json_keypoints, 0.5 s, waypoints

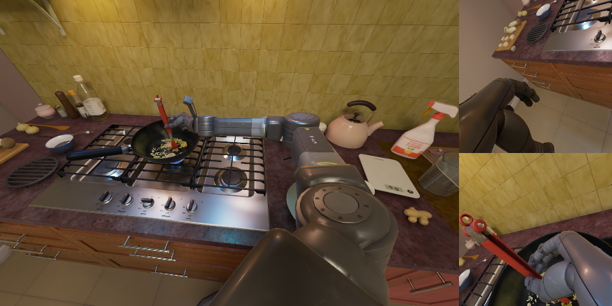R 655 -312 189, 68 64 -37, 67 -74 -5, 6, tips 15 35 124, 23 56 125, 6 57 124, -10 43 56, -22 42 51. L 383 292 224, 0 0 -100, -100 0 0, 68, tips 15 -5 125, 24 -88 125, 7 -89 126, -10 -41 66, -22 -39 59. Base. Head -46 42. Camera 49 -61 569, 52 -53 -67, -72 -70 0
{"right": {"points": [573.6, -387.9, 233.3, 645.9, -301.7, 189.6, 663.6, -321.3, 188.3], "thumb": [15.0, 34.9, 124.0], "index": [23.5, 55.8, 124.7], "middle": [6.5, 57.0, 123.7], "ring": [-10.2, 43.1, 56.1], "little": [-21.8, 41.7, 50.7]}, "left": {"points": [382.6, 291.8, 344.2, 338.8, 291.9, 224.1, 426.8, 291.8, 224.2], "thumb": [15.5, -5.3, 124.5], "index": [23.9, -87.8, 125.4], "middle": [6.7, -88.7, 125.6], "ring": [-9.9, -40.7, 65.6], "little": [-21.7, -39.4, 59.3]}, "base": [0.0, 0.0, 0.000], "head": [-0.801, 0.732]}

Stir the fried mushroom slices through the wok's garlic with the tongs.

{"right": {"points": [639.1, -361.7, 232.2, 713.2, -277.5, 188.3, 726.7, -292.3, 187.3], "thumb": [18.0, 49.9, 118.9], "index": [22.1, 48.6, 121.7], "middle": [6.0, 50.3, 121.4], "ring": [-10.3, 43.4, 56.0], "little": [-21.4, 41.7, 50.7]}, "left": {"points": [384.2, 293.2, 343.1, 340.5, 293.2, 223.0, 428.7, 293.1, 223.2], "thumb": [15.4, -5.6, 124.5], "index": [23.9, -88.0, 125.4], "middle": [6.6, -89.5, 125.6], "ring": [-9.9, -41.4, 65.7], "little": [-21.6, -39.5, 58.7]}, "base": [0.1, 0.0, 0.000]}
